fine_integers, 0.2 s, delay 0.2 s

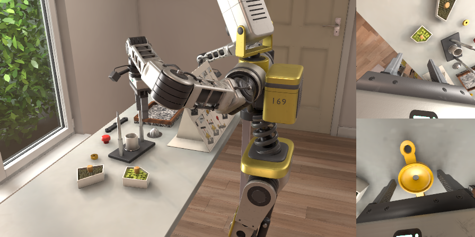R 420 -597 895, 0 0 -100, -15 99 0, 106. L 339 280 1162, 0 0 -100, 65 -76 0, 66. Base. Camera -210 1304 1633, 35 -85 -40, -93 -37 -3
41968,-59733,89525,-2390,31297,-4,10600,33933,27955,116155,29447,10831,-19,6564,0,0,0

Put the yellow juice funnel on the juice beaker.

41968,-59732,89525,-2391,31298,-9,7000,33919,27945,116172,29438,10826,-26,6564,-9,-1,1
